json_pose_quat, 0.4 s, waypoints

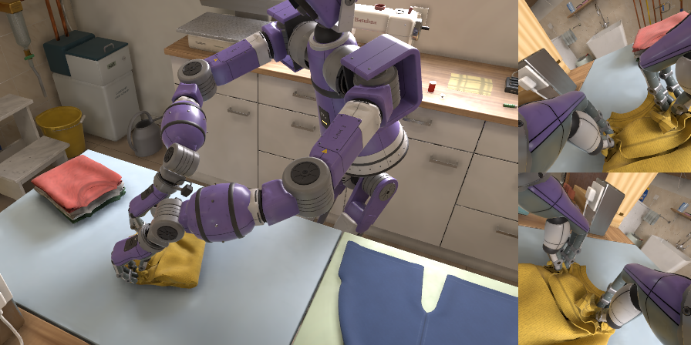R 595 51 32, 3 8 -100, 99 -17 2, 1, tips 16 37 125, 21 52 126, 4 53 125, -13 47 122. L 654 156 34, -2 -8 -100, -90 43 -2, 0, tips 17 -37 125, 22 -52 126, 4 -49 126, -12 -47 121. Base. Camera 694 895 850, -35 -71 -61, -90 44 0
{"right": {"position": [0.595, 0.051, 0.032], "rotation": [0.022, -0.763, -0.645, -0.040], "gripper": 0.001, "thumb": [0.016, 0.037, 0.125], "index": [0.021, 0.052, 0.126], "middle": [0.004, 0.053, 0.125], "ring": [-0.013, 0.047, 0.122]}, "left": {"position": [0.654, 0.156, 0.034], "rotation": [0.032, 0.535, -0.844, 0.030], "gripper": 0.000, "thumb": [0.017, -0.037, 0.125], "index": [0.022, -0.052, 0.126], "middle": [0.004, -0.049, 0.126], "ring": [-0.012, -0.047, 0.121]}, "base": [0.000, 0.000, 0.000]}

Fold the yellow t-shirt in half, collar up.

{"right": {"position": [0.596, 0.049, 0.033], "rotation": [0.019, -0.767, -0.640, -0.036], "gripper": 0.000, "thumb": [0.017, 0.050, 0.118], "index": [0.020, 0.050, 0.123], "middle": [0.004, 0.058, 0.124], "ring": [-0.014, 0.061, 0.124]}, "left": {"position": [0.655, 0.155, 0.035], "rotation": [0.031, 0.531, -0.846, 0.030], "thumb": [0.017, -0.050, 0.118], "index": [0.021, -0.050, 0.123], "middle": [0.004, -0.055, 0.125], "ring": [-0.013, -0.060, 0.123]}}
